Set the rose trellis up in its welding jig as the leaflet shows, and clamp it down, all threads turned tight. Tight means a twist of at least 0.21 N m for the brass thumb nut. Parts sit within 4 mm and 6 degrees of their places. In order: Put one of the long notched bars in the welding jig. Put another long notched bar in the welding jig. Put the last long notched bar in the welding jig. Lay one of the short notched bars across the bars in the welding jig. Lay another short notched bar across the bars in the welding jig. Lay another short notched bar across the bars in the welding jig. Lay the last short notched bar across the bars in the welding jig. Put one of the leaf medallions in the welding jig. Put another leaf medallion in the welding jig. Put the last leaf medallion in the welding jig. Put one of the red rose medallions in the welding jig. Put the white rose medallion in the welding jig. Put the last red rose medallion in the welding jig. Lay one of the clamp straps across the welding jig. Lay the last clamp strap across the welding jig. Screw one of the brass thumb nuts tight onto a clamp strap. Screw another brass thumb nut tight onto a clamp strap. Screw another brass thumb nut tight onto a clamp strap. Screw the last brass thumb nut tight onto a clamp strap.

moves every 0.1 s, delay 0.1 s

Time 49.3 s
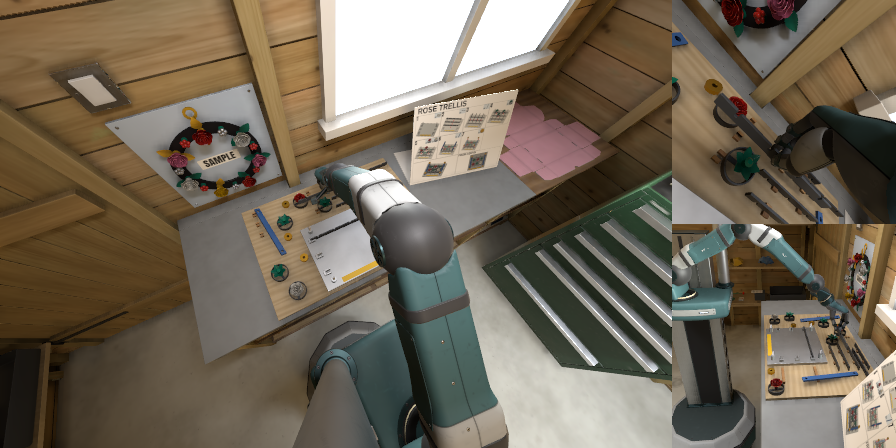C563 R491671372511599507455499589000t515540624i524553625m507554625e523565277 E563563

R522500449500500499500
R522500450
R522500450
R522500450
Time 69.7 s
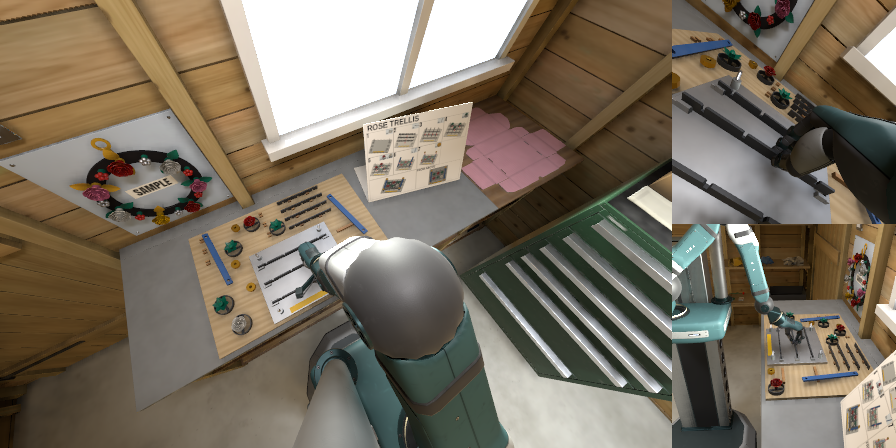C563 R474684309487599503457492590000t514540624i522552626m507553625e512550259 E563563

R500501500
hold
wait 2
R500501499
R500503500t505519492i498489495m499493496
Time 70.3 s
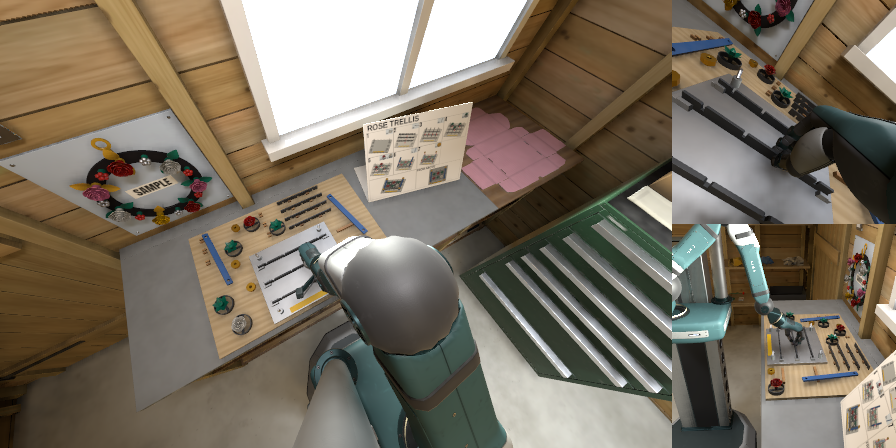C562 R474684309487599503457492590000t514540624i522552626m507553625e512551260 E563563

R500503500t502507498i500496499m500497499
Rt500499500i500501500m500501500
Rt500497500i500503500m500503500
Rt500495500i499506500m500505500
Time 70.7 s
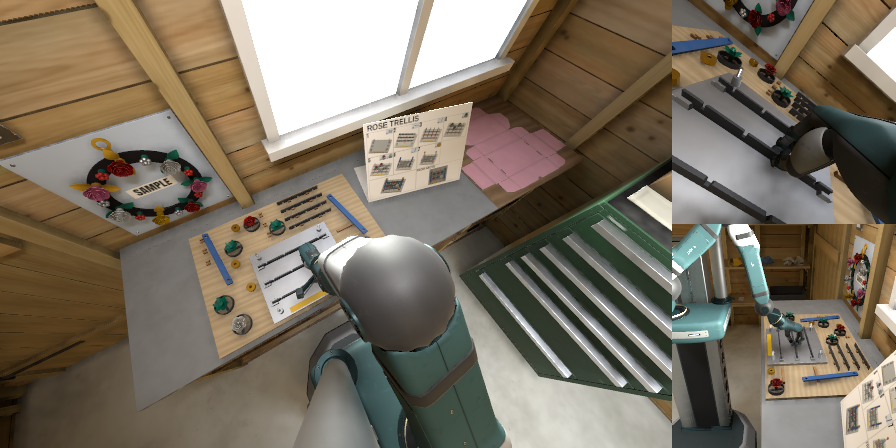C562 R474685309487599503457492590001t514538624i523553626m507554625e511552261 E563563

Rt501493500i500513501m500508500
Ri501507499m500506500
Rt501498500m500503500
Ri501498499
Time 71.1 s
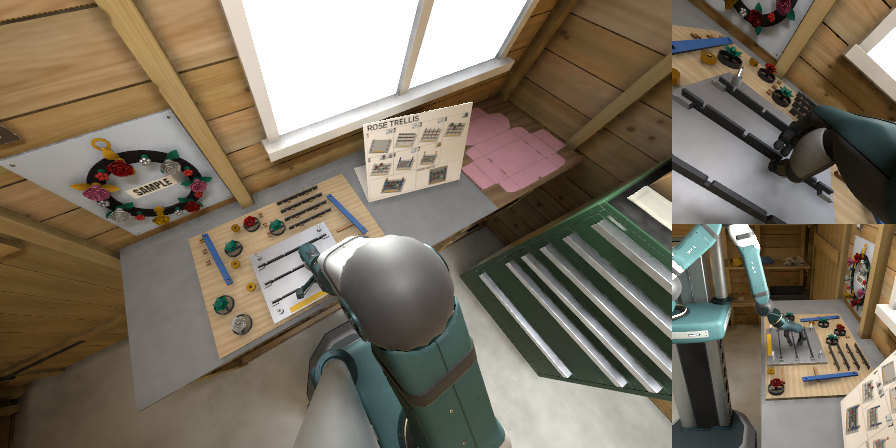C562 R474685309487599503457492590016t515531624i523563626m507561625e511552261 E563563

hold
R500498500t500499500i501500500m500501500
R499487502t500499500
R498477507
R494479523500500498500
